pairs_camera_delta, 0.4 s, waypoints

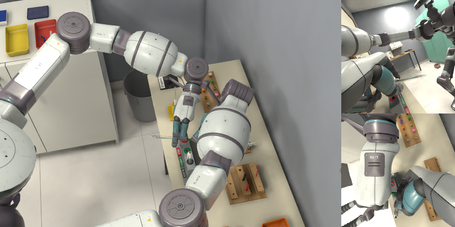R 79 97 1569, -63 76 16, 25 0 97, 0, tips 24 47 133, 27 68 136, 9 56 80. L 18 91 1578, -21 90 38, 3 -38 92, 6, tips 22 -40 153, 24 -77 155, 9 -55 93. Base. Camera 2241, -3 -59 -81

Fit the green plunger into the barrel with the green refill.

R: position x=+0 y=+0 z=+0 thumb thumb_x=+1 thumb_y=+6 thumb_z=-2 index index_x=+1 index_y=-6 index_z=-4 middle middle_x=+0 middle_y=+0 middle_z=+0 | L: position x=-3 y=-10 z=+1 rotation rx=+0.0 ry=+0.0 rz=-0.1 grip=+1 thumb thumb_x=+0 thumb_y=+0 thumb_z=+0 index index_x=+0 index_y=+0 index_z=+0 | base forward=+0 left=+0 turn_left=+0.0
